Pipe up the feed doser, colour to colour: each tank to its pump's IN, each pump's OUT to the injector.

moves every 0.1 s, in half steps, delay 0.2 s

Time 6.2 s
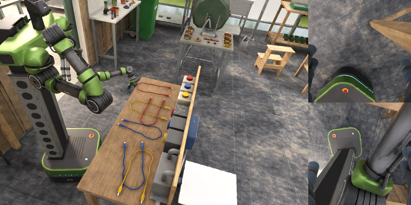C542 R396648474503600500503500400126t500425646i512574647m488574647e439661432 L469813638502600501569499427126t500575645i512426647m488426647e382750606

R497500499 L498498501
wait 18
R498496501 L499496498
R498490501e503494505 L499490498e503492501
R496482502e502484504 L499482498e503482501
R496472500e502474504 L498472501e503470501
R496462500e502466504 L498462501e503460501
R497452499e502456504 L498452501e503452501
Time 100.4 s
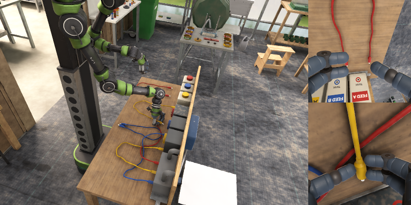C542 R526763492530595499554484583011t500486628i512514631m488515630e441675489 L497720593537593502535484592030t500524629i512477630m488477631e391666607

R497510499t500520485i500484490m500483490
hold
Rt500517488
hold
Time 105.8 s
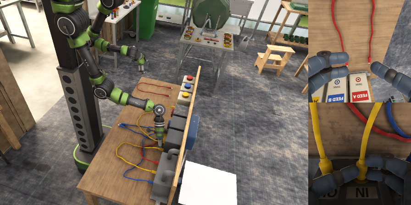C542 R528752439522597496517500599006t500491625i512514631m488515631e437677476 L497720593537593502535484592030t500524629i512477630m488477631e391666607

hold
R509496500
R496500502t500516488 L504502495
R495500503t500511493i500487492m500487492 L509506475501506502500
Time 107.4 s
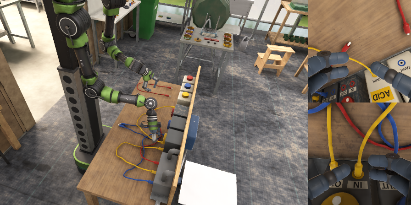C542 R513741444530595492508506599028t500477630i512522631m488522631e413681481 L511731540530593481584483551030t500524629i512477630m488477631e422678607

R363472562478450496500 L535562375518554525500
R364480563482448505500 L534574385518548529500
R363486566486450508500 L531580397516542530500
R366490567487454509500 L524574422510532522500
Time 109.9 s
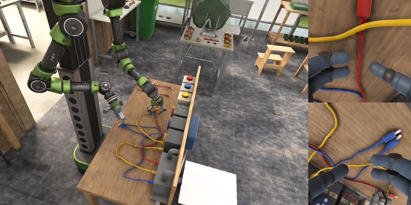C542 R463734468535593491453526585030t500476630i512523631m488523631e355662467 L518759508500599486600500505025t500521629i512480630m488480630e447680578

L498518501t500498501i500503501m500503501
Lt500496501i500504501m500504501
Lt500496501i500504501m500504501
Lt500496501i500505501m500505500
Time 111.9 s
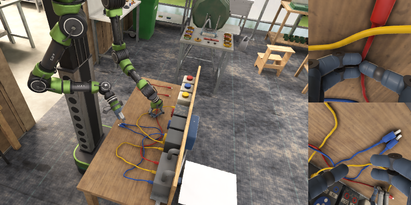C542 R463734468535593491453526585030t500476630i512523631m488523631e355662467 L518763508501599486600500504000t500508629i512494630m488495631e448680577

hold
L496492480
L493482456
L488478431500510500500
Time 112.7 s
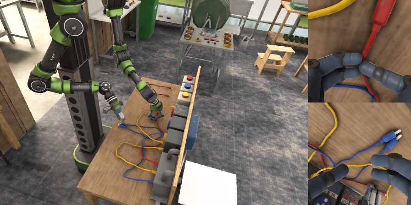C542 R463734468535593491453526585030t500476630i512523631m488523631e355662467 L516760492499599486600500493000t500508629i512494631m488495631e452678570

L486498426500526500500
L491498453
hold
L499498494
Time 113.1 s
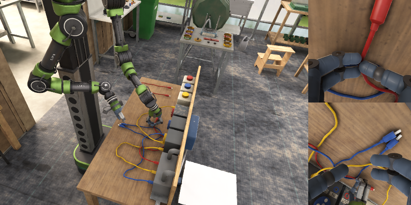C542 R463734468535593491453526585030t500476630i512523631m488523631e355662467 L514760481498599487598500480000t500508629i512494631m488495631e455676561

L498498501498502501500
hold
hold
L500500500
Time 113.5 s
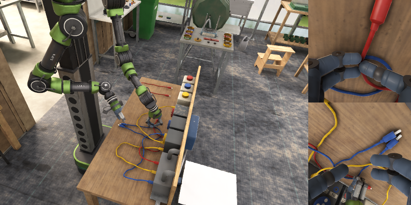C542 R463734468535593491453526585030t500476630i512523631m488523631e355662467 L514760480497599486598500478000t500508629i512494631m488495631e456675561

hold
hold
hold
L499498503t500496498i500503498m500503498
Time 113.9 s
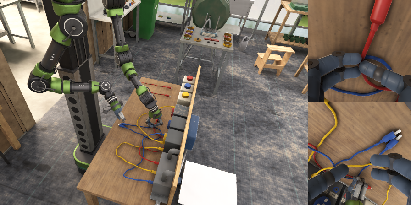C542 R463734468535593491453526585030t500476630i512523631m488523631e355662467 L514760480497599486598500478000t500508629i512494631m488495631e456675561

L499496503t500503499i500496499m500496499
Lt500512500i500488500m500487499
L498492501t500516501i500485500m500483500
L498472501i500487500m500486500
L498450501i500493500
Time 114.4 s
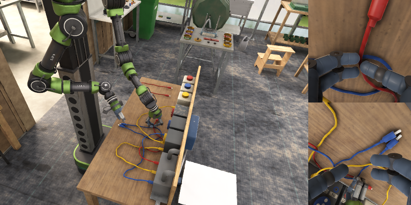C542 R463734468535593491453526585030t500476630i512523631m488523631e355662467 L514760480497599486598500478011t500515629i512487631m488488630e456675561

L499434503
L497434504
L497454504
hold
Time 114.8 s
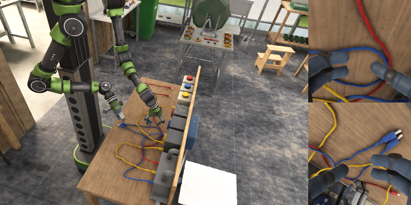C542 R463734468535593491453526585030t500476630i512523631m488523631e355662467 L514752480497599486598500478030t500524630i512477631m488477631e454676563

hold
hold
hold
L500504521502492499500t500497499i500501500m500501500
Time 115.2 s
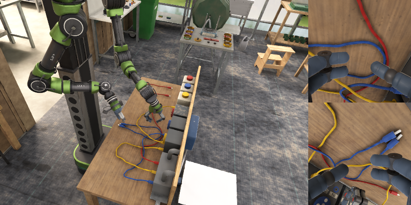C542 R463734468535593491453526585030t500476630i512523631m488523631e355662467 L514748480497599486598500478030t500524630i512477631m488477631e454677564

L500510543504482498500t500491495i500506497m500506497
L499518571505464497500t500497498i500502499m500502499
L500524589505450497500t500492496i500507498m500507498
L499526600511442499500t500502503i500500502m500501502
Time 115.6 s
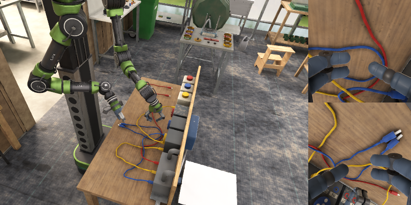C542 R463734468535593491453526585030t500476630i512523631m488523631e355662467 L514749485499599488599500487021t500519627i512481629m488480629e452678567

L501528599514442501500t500497500i500503500m500502500
L500524586513452502500t500504503i500498502m500498502
L501518565510466502500m500499501
L499510541i500498501
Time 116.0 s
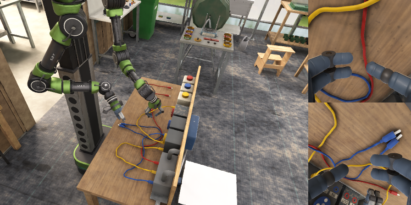C542 R463734468535593491453526585030t500476630i512523631m488523631e355662467 L514754501501600494598500519018t500517628i512483630m488482630e450679572

L500504521503492501500
hold
L499500503
hold
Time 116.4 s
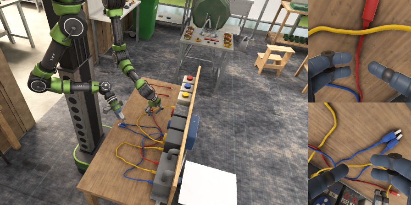C542 R463734468535593491453526585030t500476630i512523631m488523631e355662467 L514755506501600496596500527022t500520630i512481631m488481631e449679573

hold
L496516500500506500500
L493532499501512502500
L491542500501514502500
L494542501500510500500
L496534502
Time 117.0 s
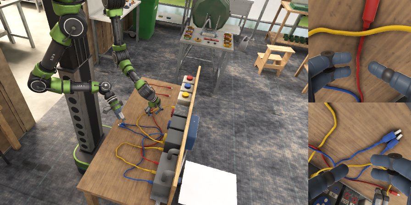C542 R463734468535593491453526585030t500476630i512523631m488523631e355662467 L513759506500600497597500523022t500520630i512481631m488481631e450679572

L498526501t500496500i500505500m500504500
Lt500495500m500505500
L498510501i500505500m500505500
Lt500496501i500505500m500505500
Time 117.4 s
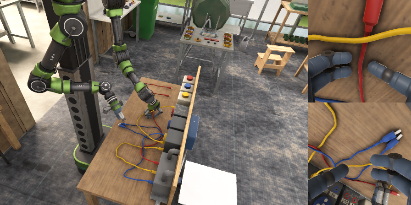C542 R463734468535593491453526585030t500476630i512523631m488523631e355662467 L513763506501600497598500520018t500518629i512483631m488483631e450679572

Lt500496501i500505500m500505500
Li500505500m500505500
Lt500497501i500505500m500505499
Lt500497502i500504501m500505500
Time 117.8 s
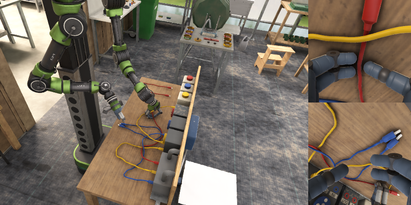C542 R463734468535593491453526585030t500476630i512523631m488523631e355662467 L513764506501600497598499520006t500512628i512490630m488490631e450679571

Lt500497502i500504501m500505500
Lt500497501i500505500m500505500
Lt500496501i500505500m500506500
L496510505501500502500t500501500i500506499m500506499
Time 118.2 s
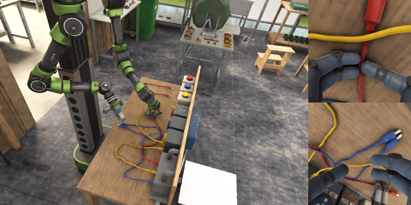C542 R463734468535593491453526585030t500476630i512523631m488523631e355662467 L514763506501600497598499520000t500511629i512493631m488494631e450679571

Lt500499500i500501499m500502499
Lt500496498i500503498m500504497
Lt500493497i500505497m500505496
Lt500491496i500507497m500507496
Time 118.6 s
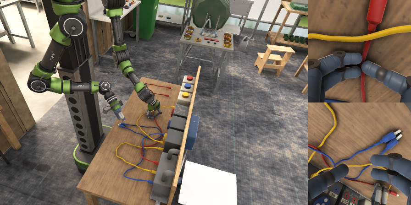C542 R463734468535593491453526585030t500476630i512523631m488523631e355662467 L513764506501600497598499520000t500511629i512494631m488496632e450679571

Li500506497
hold
hold
hold
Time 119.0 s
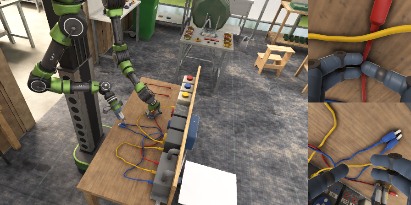C542 R463734468535593491453526585030t500476630i512523631m488523631e355662467 L514764506501600497598499520000t500510628i512496630m488496631e450679571

L500506491500504500500
L506504477500508500500
L511504460498514501500
L517504450499520503500
L519504447499524503500
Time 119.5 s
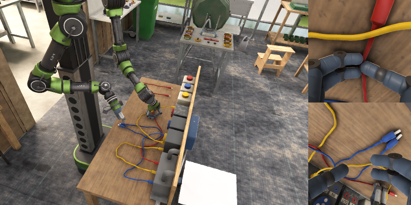C542 R463734468535593491453526584030t500476630i512523631m488523631e355662467 L514764503501600497599499516000t500510628i512496630m488496631e452678569

R500500500 L521504446500526500500
L519504447500526500500
L519504447500526500500
L517504450498524501500
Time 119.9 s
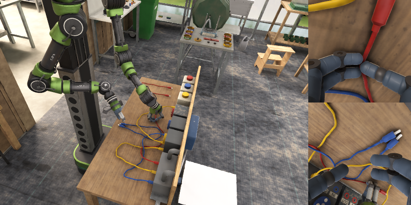C542 R463734468535593491453526585030t500476630i512523631m488523631e355662467 L517764495500600497600500504000t500510628i512496630m488496631e456676562

L515504456498520501500
L509504470498514501500
hold
hold
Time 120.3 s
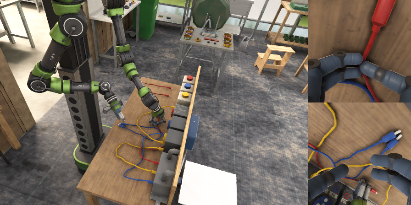C542 R463734468535593491453526585030t500476630i512523631m488523631e355662467 L520764487500600497600500490000t500509628i512495630m488496631e460673556

hold
hold
Lt500495497i500503497m500504497
L500502500t500503499i500495499m500495499
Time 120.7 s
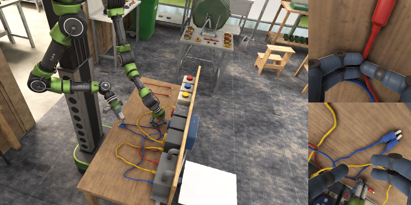C542 R463734468535593491453526585030t500476630i512523631m488523631e355662467 L521764486500600497599500489000t500509628i512495630m488496631e460673556

L500500500t500512501i500485500m500485500
L500494500t500514502i500483501m500482500
L498470501t500514502i500484501
L497446504t500511501i500492500
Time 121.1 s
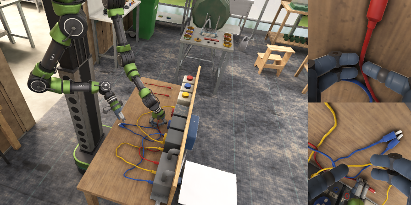C542 R463734468535593491453526585030t500476630i512523631m488523631e355662467 L521764486499600497599500489017t500518628i512484630m488484630e460673555

L499428503t500504501i500498500
L497428504t500499500
L499448503
hold
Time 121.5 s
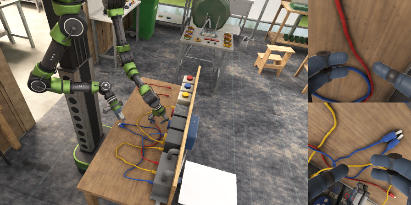C542 R463734468535593491453526585030t500476630i512523631m488523631e355662467 L521754486500600497599500489032t500526630i512477630m488477630e458675559

L498490501
L498498501
hold
hold
